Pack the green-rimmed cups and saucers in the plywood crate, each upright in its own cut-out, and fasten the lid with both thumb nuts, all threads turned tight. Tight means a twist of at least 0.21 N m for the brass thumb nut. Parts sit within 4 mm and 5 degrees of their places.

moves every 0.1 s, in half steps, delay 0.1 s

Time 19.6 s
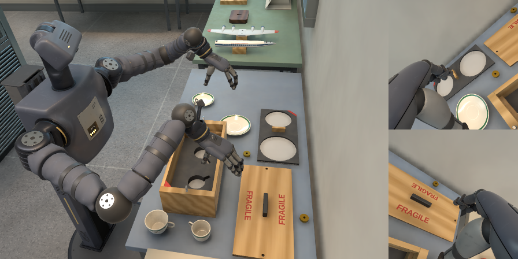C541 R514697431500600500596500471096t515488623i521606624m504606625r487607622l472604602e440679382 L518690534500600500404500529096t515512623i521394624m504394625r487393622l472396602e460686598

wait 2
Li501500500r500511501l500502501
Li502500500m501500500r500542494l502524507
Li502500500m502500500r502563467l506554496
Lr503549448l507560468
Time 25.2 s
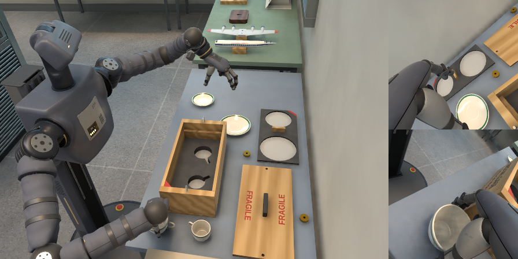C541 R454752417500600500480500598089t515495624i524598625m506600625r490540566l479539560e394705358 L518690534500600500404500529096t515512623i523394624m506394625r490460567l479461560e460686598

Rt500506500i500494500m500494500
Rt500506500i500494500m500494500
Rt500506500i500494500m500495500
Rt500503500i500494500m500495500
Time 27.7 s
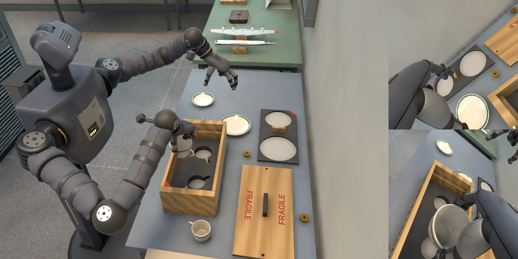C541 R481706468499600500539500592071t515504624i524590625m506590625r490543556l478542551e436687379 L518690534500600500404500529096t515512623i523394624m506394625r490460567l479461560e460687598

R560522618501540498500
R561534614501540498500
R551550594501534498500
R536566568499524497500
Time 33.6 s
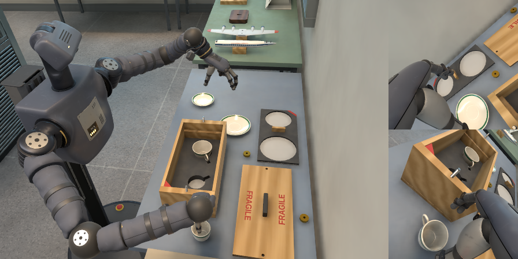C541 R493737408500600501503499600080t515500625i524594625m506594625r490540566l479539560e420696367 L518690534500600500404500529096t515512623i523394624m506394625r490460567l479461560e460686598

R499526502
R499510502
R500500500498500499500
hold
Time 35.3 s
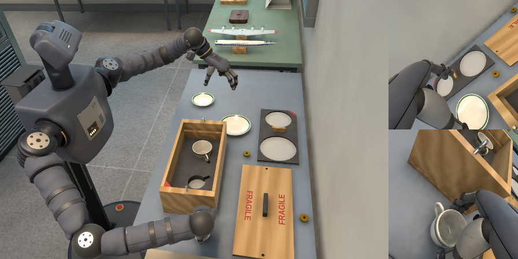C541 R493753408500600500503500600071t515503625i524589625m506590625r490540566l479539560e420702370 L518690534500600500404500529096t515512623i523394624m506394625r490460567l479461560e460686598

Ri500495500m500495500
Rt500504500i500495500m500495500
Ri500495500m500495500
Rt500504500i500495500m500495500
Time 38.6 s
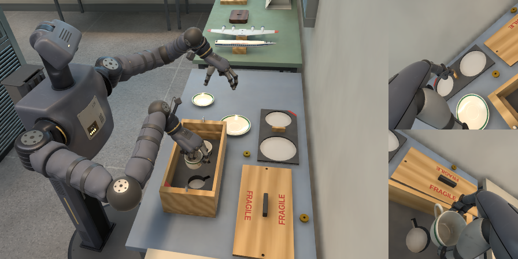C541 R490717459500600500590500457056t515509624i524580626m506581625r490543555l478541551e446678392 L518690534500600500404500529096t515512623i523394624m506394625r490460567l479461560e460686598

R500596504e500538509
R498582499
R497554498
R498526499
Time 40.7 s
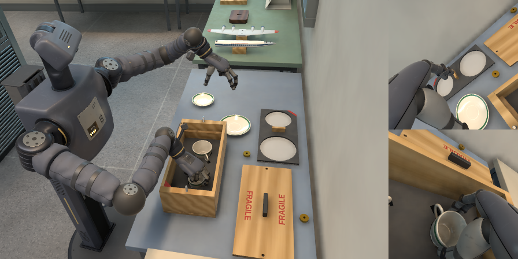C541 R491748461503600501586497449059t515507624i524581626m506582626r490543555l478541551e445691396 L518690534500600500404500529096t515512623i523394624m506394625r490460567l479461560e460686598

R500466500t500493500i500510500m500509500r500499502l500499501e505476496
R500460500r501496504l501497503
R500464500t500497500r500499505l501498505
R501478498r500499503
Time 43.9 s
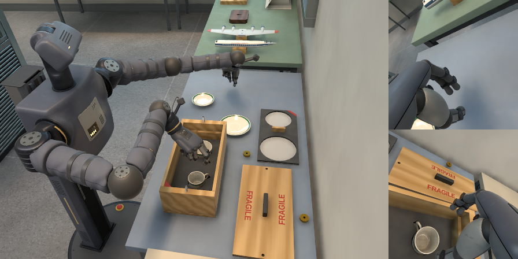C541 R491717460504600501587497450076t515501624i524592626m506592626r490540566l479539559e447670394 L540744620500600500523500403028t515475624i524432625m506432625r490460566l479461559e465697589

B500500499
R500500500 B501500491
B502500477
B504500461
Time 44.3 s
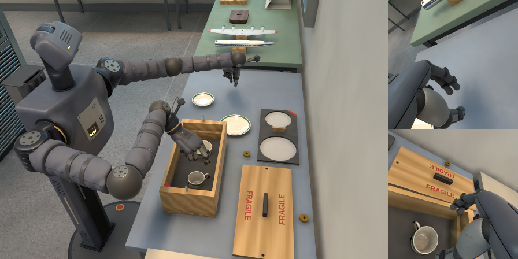C541 R491717459504600500586497449076t515501624i524592626m506592626r490540566l479539559e447671394 L543744618500600500521499402028t515475624i524432625m506432625r490460566l479461559e466697588

R501502494 L502498492 B506500447
R499500493 L502498492 B507500437
B507500431
L501498498 B507500431
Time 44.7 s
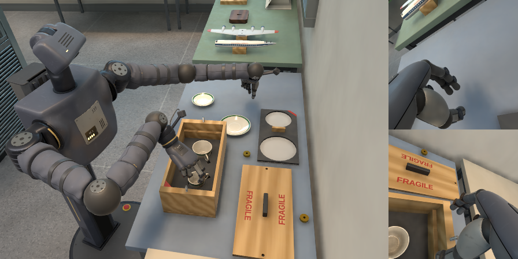C541 R487717438503600500576497435076t515501624i524592626m506592626r490540566l479539559e434671383 L564744586500600499504499400028t515475624i524432625m506432625r490460566l479461559e482697572

B507500434
B506500441
B505500451
R499500502 L498500503 B504500465
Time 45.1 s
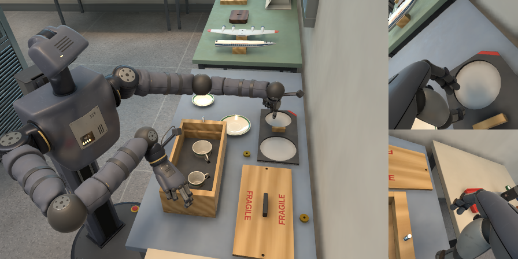C541 R477717416503600500562497422076t515501624i524592626m506592626r490540566l479539559e414670371 L582744546500600500485500401028t515475624i524432625m506432625r490460566l479461559e499697547

L497500505 B502500481
R500500504 L498500508500500500500
R502500505
hold
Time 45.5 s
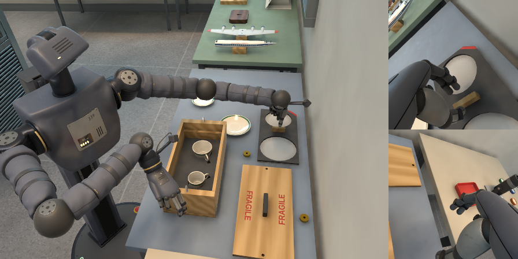C541 R474717411504600499558497419076t515501624i524592626m506592626r490540566l479539559e407671368 L585744536500600500480500402028t515475624i524432625m506432625r490460566l479461559e504697538

hold
hold
hold
L499500502
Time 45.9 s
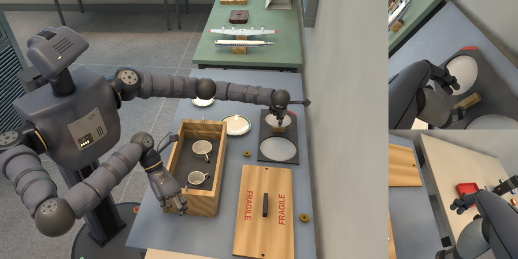C541 R474717411503600499558497419076t515501624i524592626m506592626r490540566l479539559e407671369 L585744536500600500480500402028t515475624i524432625m506432625r490460566l479461559e503697539

hold
hold
hold
L499514502
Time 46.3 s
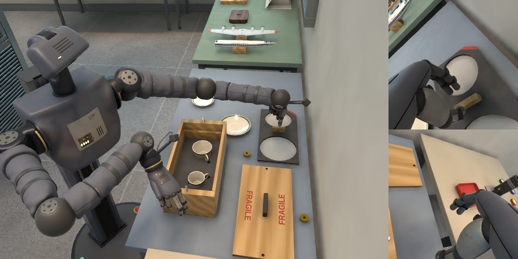C541 R474717411503600499558497419076t515501624i524592626m506592626r490540566l479539559e407671369 L585744537500600500480500402028t515475624i524432625m506432625r490460566l479461559e503697539

L498530503
L499540502500498500500
L499542502
L500538500
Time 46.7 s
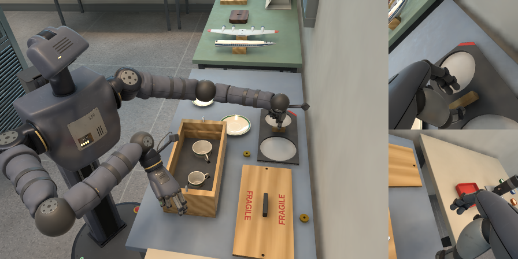C541 R474717411503600499558497419076t515501624i524592626m506592626r490540566l479539559e407671369 L585751537500600500481500402028t515475624i524432625m506432625r490460566l479461559e503699538

L500528500
L500516500
hold
hold
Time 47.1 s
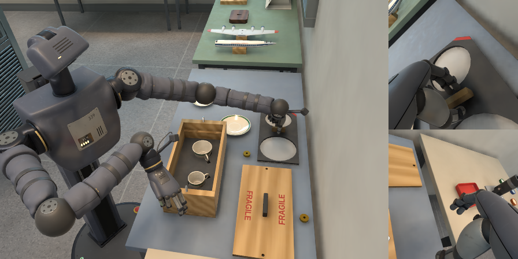C541 R474717411503600499558497419076t515501624i524592626m506592626r490540566l479539559e407671369 L585756537500600500481500402028t515475624i524432625m506432625r490460566l479461559e503701536

hold
Lt500495500i500505500m500505500
hold
Lt500495500i500505500m500505500
Lt500496500i500505500m500505500
Lt500496500i500505500m500505500
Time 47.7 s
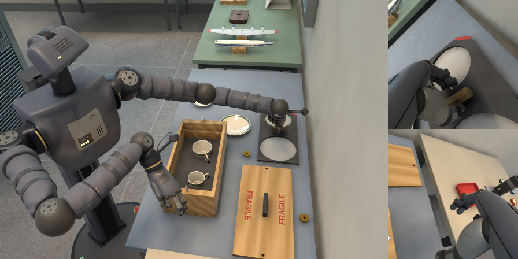C541 R474717411503600499558497419076t515501624i524592626m506592626r490540566l479539559e407671369 L585756537500600500481500402019t515470624i524436625m506437625r490460566l479461559e503701536

Lt500496500i500505500m500505500
Lt500495500i500505500m500505500
Lt500495500i500506500m500501500
Lt500491497i499504498m500504497
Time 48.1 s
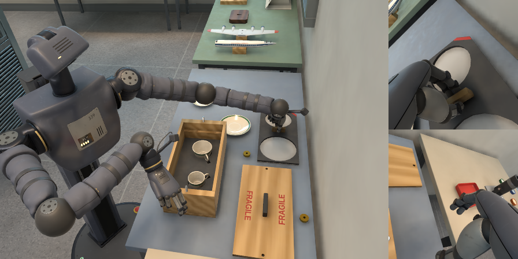C541 R474717411503600499558497419076t515501624i524592626m506592626r490540566l479539559e407671369 L585756537500600500481500402010t515467625i524442626m506442626r490460566l479461559e503701536

Lt503474489i497512494m500512493r500499498l500500498
Lt505461478i496519490m499519489r500500497l501500497
Lt506459475i496521489m498521488r500500497
Lt506459476i494522490m498521488r500500497l501499498
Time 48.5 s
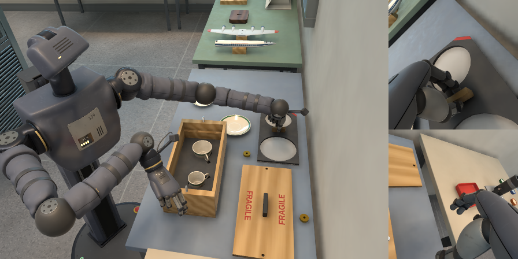C541 R474717411503600499558497419076t515501624i524592626m506592626r490540566l479539559e407671369 L585756537500600500481500402006t516464624i526443625m507443625r490460564l479461557e503701536

Li493521490r500500497l501499498
Li497522489r500500497l500500498
Lr500500497l500500498
hold
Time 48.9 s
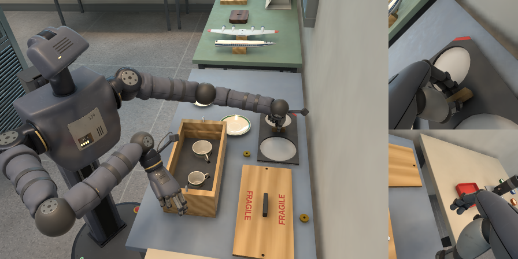C541 R474717411503600499558497419076t515501624i524592626m506592626r490540566l479539559e407671369 L585756537500600500481500402005t515464624i523443625m506443625r490460560l479460555e503701536

Lt507459476r500499498l500499498
hold
L500496500
Lr500499499l500499499
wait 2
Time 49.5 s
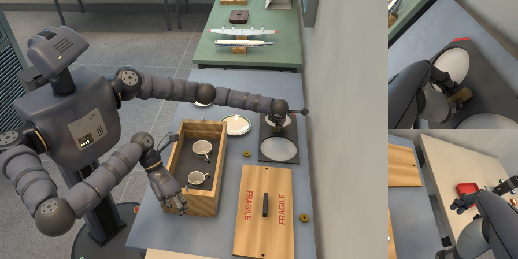C541 R474717411503600499558497419076t515501624i524592626m506592626r490540566l479539559e407671369 L585756537500600500481500402005t515464624i522443625m506444625r490459557l478459552e503701536

Lr499499499l502503503
hold
hold
Ll501501501
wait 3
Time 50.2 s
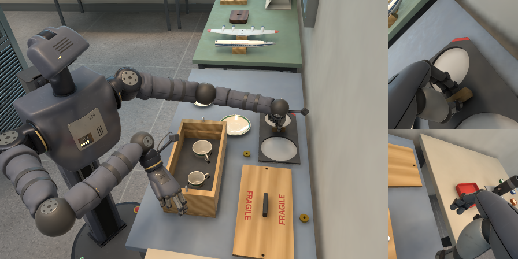C541 R474717411503600499558497419076t515501624i524592626m506592626r490540566l479539559e407671369 L585756537500600500481500402005t515464624i522443625m506444625r490458557l479462554e503701536

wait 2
R498500499 L497472501
R497498498 L497442498500502500500
R493498496500498500500 L494412494500506500500
R492498493 L485394485500514500500
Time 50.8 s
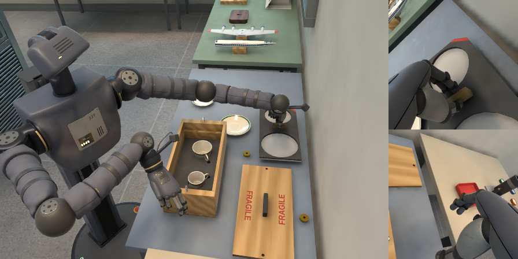C541 R474717411503600499559497419076t515501624i524592626m506592626r490540566l479539559e407671369 L585748537500600500480500402005t515464624i522443625m506444625r490458557l479462554e503700538

R493498492500496500500 L472390468498528499500
R492498493 L457402453498544499500e485470565
R492498493500498500500 L448418441500554500500
R490498492500496500500 L442434436500560500500
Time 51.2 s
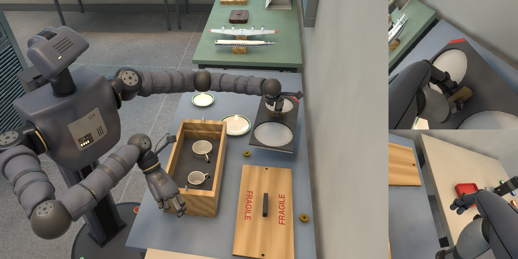C541 R473717409503600499560497420076t515501624i524592626m506592626r490540566l479539559e405671367 L578726529501600500456500410005t516464624i522443625m506444624r490458557l479462554e501694549

R490496490500496500500 L441450433499564502500
R491496488500496500500 L441458433499564502500
R491498488500494500500 L440466430499562502500
R488498489500494500500 L440472430497562501500
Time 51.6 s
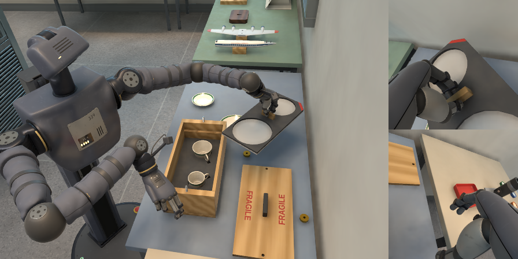C541 R471716407503600499563498422076t515501624i524592626m506592626r490540566l479539559e402670365 L565716515501600500420501440005t516464624i522443625m506444624r490458557l479462554e496689560

R486496488500494500500 L442476431498564499500
R487496486500494500500 L441478433500564500500
R485496485500494500500 L441482433499564502500
R485496485500494500500 L442484431497564501500
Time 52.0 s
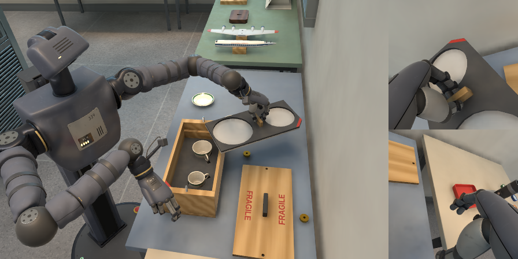C541 R468716405503600499567498425076t515501624i524592626m506592626r490540566l479539559e398670362 L552711500501600500402501483005t516464624i522443625m506444624r490458557l479462554e493684566

R487496486500494500500 L442486431497564501500e493482512
R488498489500494500500 L442490431497562501500e497490505
R488498489500496500500 L442492431497562501500e503500495
R489498487500496500500 L442492431497564501500
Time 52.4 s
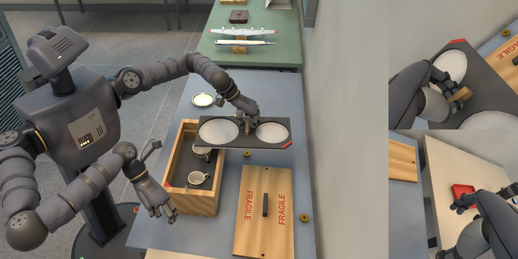C541 R466715402503600499570498428076t515501624i524592626m506592626r490540566l479539559e393670359 L540709486501600499404501530005t516464624i522443625m506444624r490458557l479462554e492681568

R491496488500496500500 L442494431499564502500
R491496491500496500500 L442494431499562502500
R491498491500496500500 L444496432497562501500
R492498493 L444498432497562501500
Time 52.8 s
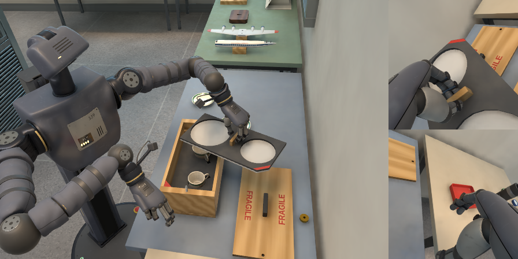C541 R464715399503600500572498431076t515501624i524592626m506592626r490540566l479539559e389670357 L527708471500600499429501570005t516464624i522443625m506444624r490458557l479462554e494685564

R492498493500498500500 L442500431499562502500
R494498494500496500500 L443500434499562502500
R496500495 L445500435499560502500
R496500495 L447500439498556499500
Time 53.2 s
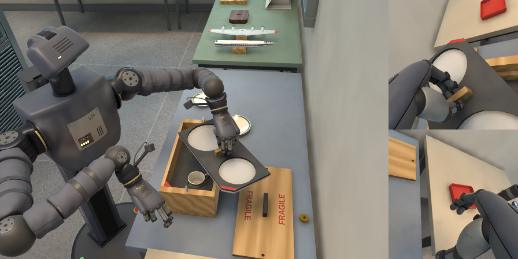C541 R462714398503600500574498432076t515501624i524592626m506592626r490540566l479539559e387670356 L514708456498600499468501595005t516464624i522443625m506444624r490458557l479462554e499693554

L459502454500544500500
R497498498 L473502471499528502500
L487500486499514502500
R497498501500498500500
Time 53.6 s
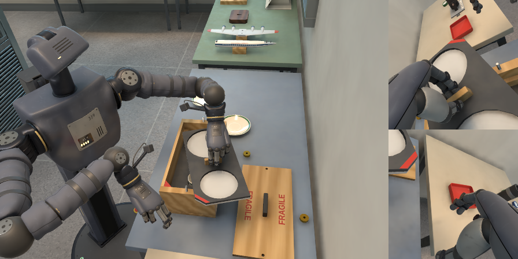C541 R462714397503600500574498432076t515501624i524592626m506592626r490540566l479539559e386670356 L507709447497600499497501600005t516464624i522443625m506444624r490458557l479462554e502698542

hold
R500500500
hold
hold
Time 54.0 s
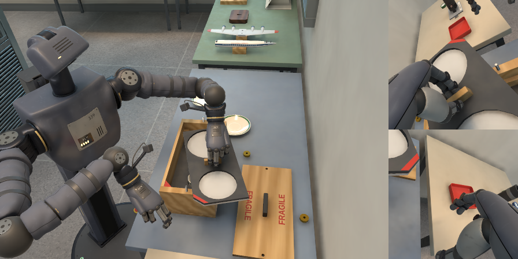C541 R462714397503600500574498433076t515501624i524592626m506592626r490540566l479539559e385670355 L507709447497600499497501600005t516464624i522443625m506444624r490458557l479462554e502698541

hold
hold
hold
B499500504
B495500515
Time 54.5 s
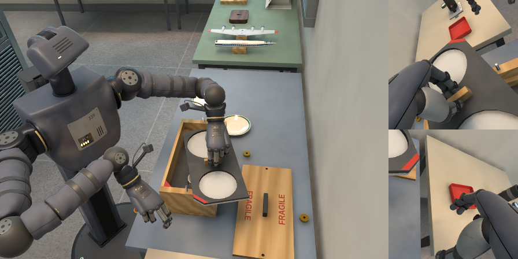C541 R462714397503600500574498433076t515501624i524592626m506592626r490540566l479539559e385670356 L507709447497600499497501600005t516464624i522443625m506444624r490458557l479462554e502698541

L499500502 B489500532
L499498506 B484499548
R498496508 L497496510 B481499560
B478499567
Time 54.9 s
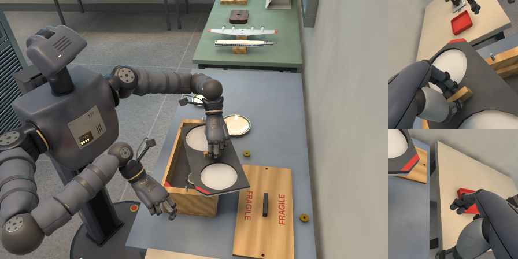C541 R466715407503600500580498440076t515501624i524592626m506592626r490540566l479539559e393670359 L506709460497600499489501599005t516464624i522443625m506444624r490458557l479462554e494698554

L499498502 B477499569
R498500499 B477499568
B479499562
B483499553
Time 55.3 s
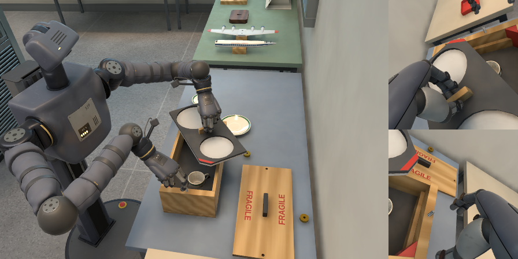C541 R472714433503600501590498457076t515501624i524592626m506592626r490540566l479539559e411670371 L501709493498600498469501595005t516464624i522443625m506444624r490458557l479462554e470698583

L499498497 B487499539
B492500522
R501502494 L501498494
R499500493 L502498492
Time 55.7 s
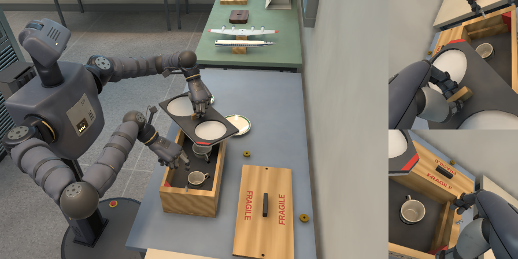C541 R473714449503600501595498469076t515501624i524592626m506592626r490540566l479539559e420670380 L494709513498600497457502590005t516464624i522443625m506444624r490458557l479462554e452698597

hold
hold
hold
hold
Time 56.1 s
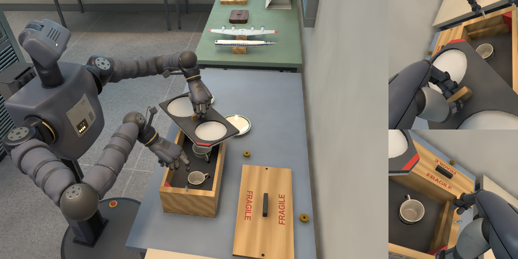C541 R473714448503600501595498468076t515501624i524592626m506592626r490540566l479539559e420670379 L495709511498600498458501591005t516464624i522443625m506444624r490458557l479462554e453698596

L498498499
hold
hold
R500500500
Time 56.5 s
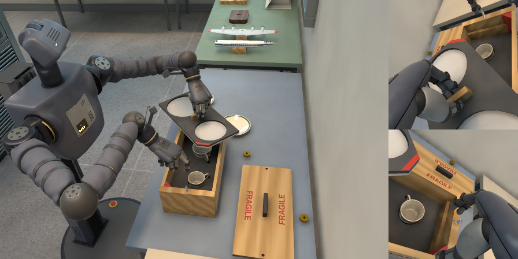C541 R473714448503600501595498468076t515501624i524592626m506592626r490540566l479539559e420670379 L494709511498600498458501591005t516464624i522443625m506444624r490458557l479462554e453698596

R497498494500498500500 L497496494500504500500
R490496476500492500500 L496494475499514502500
R484494455500484500500 L493492450496528503500
R476494427500476500500 L493490423496544503500
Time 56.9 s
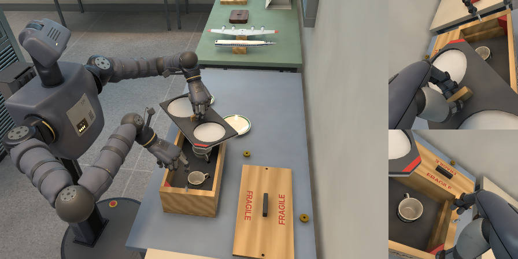C541 R472714445503600501596498472076t515501624i524592626m506592626r490540566l479539559e417670377 L494708508497600497464502593005t516464624i522443625m506445624r490458557l479462554e454699594

R469492407499470502500 L489490405498554503500
R463490397499466502500 L486494396497558505500
R463490397500466500500e366496440 L486504401494556506500e529504439
R466490405500468500500 L490518415495550504500e531506407
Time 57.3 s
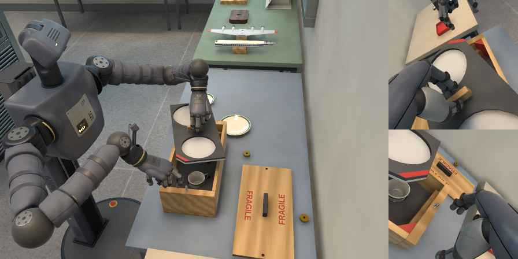C541 R465712425502600501600498495076t515501624i524592626m506592626r490540566l479539559e395671362 L491708487492600496504504600005t516464624i522443625m506445624r490458557l479462554e465701575

R471490420499472502500 L494528437498538503500
R482492442499478502500 L496538466501522503500
R490496465500486500500 L500536491
R495498488 L501520503
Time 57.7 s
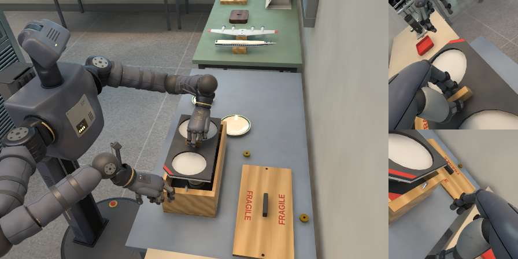C541 R460710409501600501599499514076t515501624i524592626m506592626r490540566l479539559e373670355 L490714476489599498528505596005t516464624i522443625m506445624r490458557l479462554e469703560

hold
hold
hold
hold
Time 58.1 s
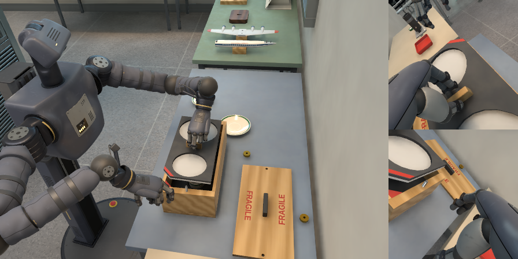C541 R459710408501600501599499515076t515501624i524592626m506592626r490540566l479539559e371670355 L490716476489599498527505596005t516464624i522443625m506445624r490458557l479462554e469704560

hold
L499502502
L498506499499502502500
L498510499
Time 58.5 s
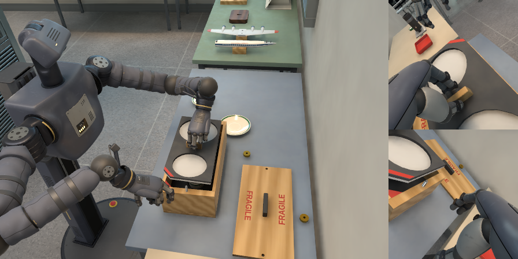C541 R459710408501600501599499515076t515501624i524592626m506592626r490540566l479539559e371670355 L490717476489599497527506596005t516464624i522443625m506445624r490458557l479462554e469704560

L500510500
L500510500
L500508500
L500508500
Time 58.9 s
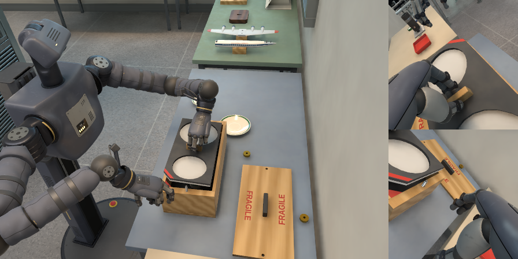C541 R459710408501600501599499515076t515501624i524592626m506592626r490540566l479539559e371670355 L490719476488599497528506596005t516464624i522443625m506445624r490458557l479462554e468706560

L502508501
L503508504
L504508505
L504508505
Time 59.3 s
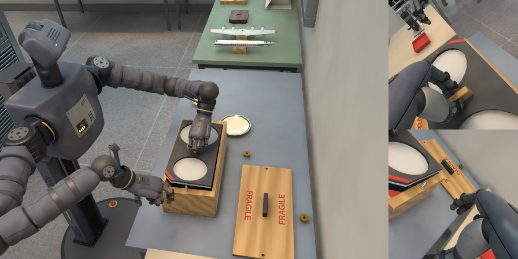C541 R459710408501600501599499515076t515501624i524592626m506592626r490540566l479539559e371670355 L490721476488599497528506596005t516464624i522443625m506445624r490458557l479462554e467707561

L505508503
L503508502
L500508500501500498500
L500508500501500494500
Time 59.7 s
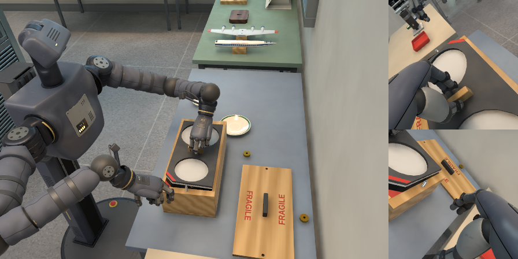C541 R459710408501600501599499515076t515501624i524592626m506592626r490540566l479539559e371670355 L491724477488599497528506596005t516464624i522443625m506445624r490458557l479462554e467707561

L498510499501500494500
L498510499503500495500
L498510499503500495500
L497508498503500495500
